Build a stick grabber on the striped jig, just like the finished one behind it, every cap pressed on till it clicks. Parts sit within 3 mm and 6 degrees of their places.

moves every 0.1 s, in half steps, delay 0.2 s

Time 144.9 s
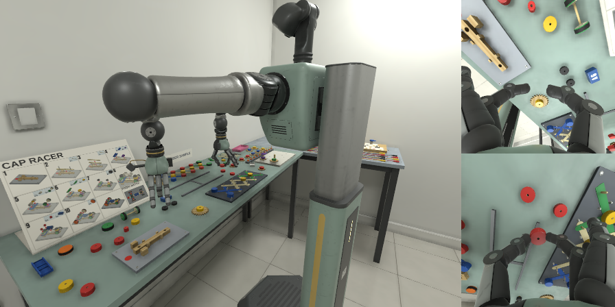C516 R493598531503600499594497467023t500479644i523583643m500519646r477584642e550496566 L435588428500600500468500595024t500522629i523398629m500480631r477398629e452503359

R546506424498532499500i500496502e488498490
R533518447498526499500r500500499
R520526469498518499500
R511524485r500500499
R506514495498502499500r500496502
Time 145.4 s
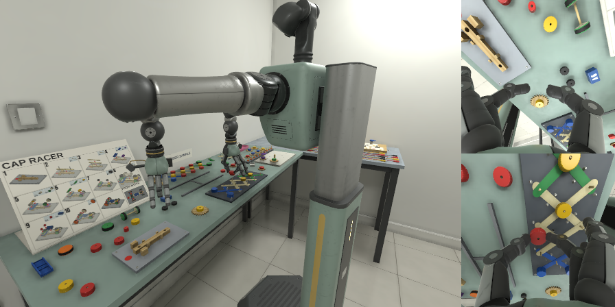C516 R502602516502600498584497446023t500479644i523578645m500519646r477582643e548498564 L435588428500600500468500595024t500522629i523398629m500480631r477398629e452502359

R503506499
hold
hold
hold
hold
hold
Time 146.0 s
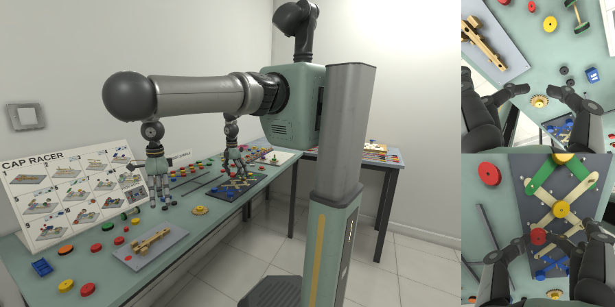C516 R503604515503600497583496445023t500479644i523578645m500519646r477579645e548499564 L435588428500600500468500595024t500522629i523398629m500480631r477398629e452502359

R504498501
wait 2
R501502503
R499504504
R499508502
R502510501
R504512501
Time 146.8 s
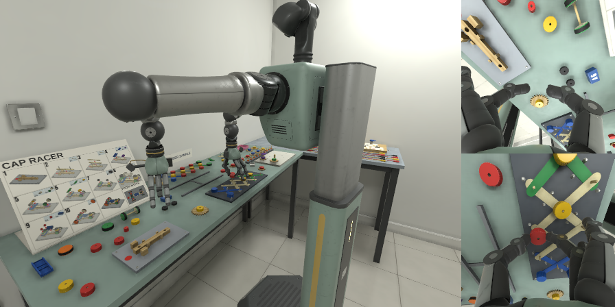C516 R502605516503600497583496445023t500479644i523578645m500519646r477578645e548500564 L435588428500600500468500595024t500522629i523398629m500480631r477398629e452502359

R502512501
R503512499
R503512499
R503510499
R503508499
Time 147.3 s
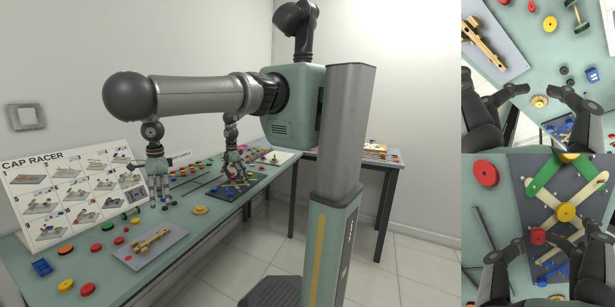C516 R502609516503600497584496445023t500479644i523578645m500519646r477578645e547503564 L435588428500600500468500595024t500522629i523398629m500480631r477398629e452502359

hold
hold
R502512501
R502522501
R504528501t500530484m500454470r500499500
R504532501t500532483m500452469
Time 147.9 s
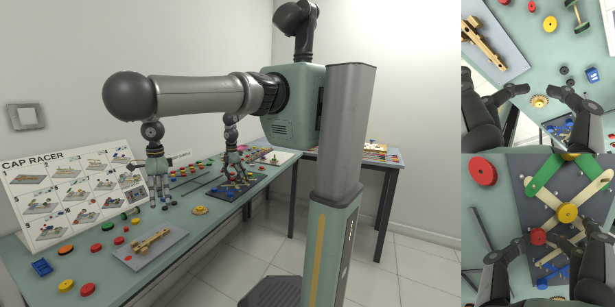C516 R502610516503600497584496445022t500480643i523578645m500520645r477578645e547504563 L435588428500600500468500595024t500522629i523398629m500480631r477398629e452502359

R504532501t500535480m500450466
Rm500449466
R506526502t500535480
R506522502
R506514502502502501500
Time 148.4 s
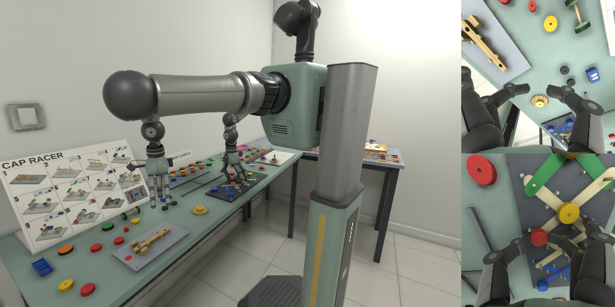C516 R502611516503600497584496445022t500480643i523579645m500520643r477577645e547504563 L435588428500600500468500595024t500522629i523398629m500480631r477398629e452502360

R506508502
R504500501
R504496501m500448464
R504494501
R502492501
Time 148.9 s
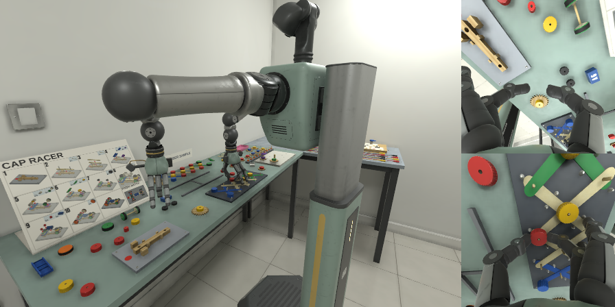C516 R502610516503600497583496445022t500481643i523578645m500520645r477577645e547504563 L435588428500600500468500595024t500522629i523398629m500480631r477398629e452502359

R503494499
hold
hold
hold
hold
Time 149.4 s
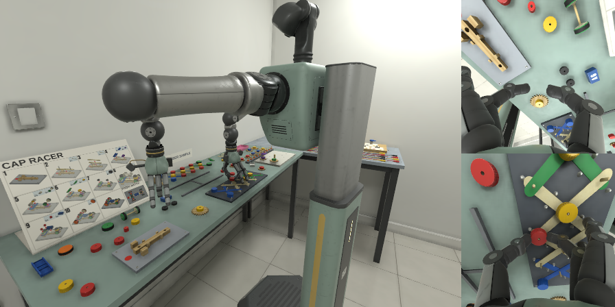C516 R502609516503600498583496445022t500480643i523578645m500520645r477577645e547503563 L435588428500600500468500595024t500522629i523398629m500480631r477398629e452502359

Ri500499500m500448462
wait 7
R502502501t500526488m500459477
R502504501t500508498m500486496
Rt500499500m500500501
hold
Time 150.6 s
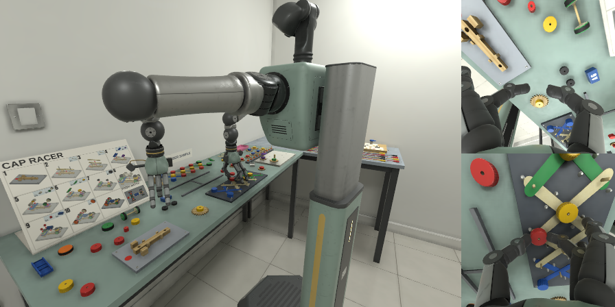C516 R502610516503600498583496445023t500480643i523577645m500521645r477577645e547504563 L435588428500600500468500595024t500522629i523398629m500480631r477398629e452502359

Rt500500499m500500499
Rt500500499m500500499
Rt500498499m500502499
Rt500494500i500509495m500505500r500509495
R503486499t500492501i500514493m500507500r500514492
R501472503500498500500t500494502i500518490m500504501r500514492
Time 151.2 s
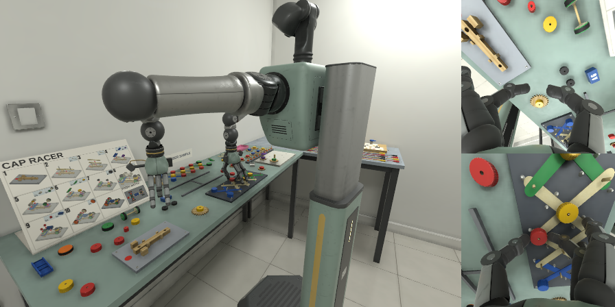C516 R502610516503600498583496444031t500476643i523579644m500524645r477579644e547504563 L435588428500600500468500595024t500522629i523398629m500480631r477398629e452502359

R500460515500492500500i500515490m500502501r500516490
R494456532500486500500i500511492r500512492
R482468566500478500500i500507494r500508494
R471482600500470500500r500503497e519468512
R468494618500466500500i500502498r500502498
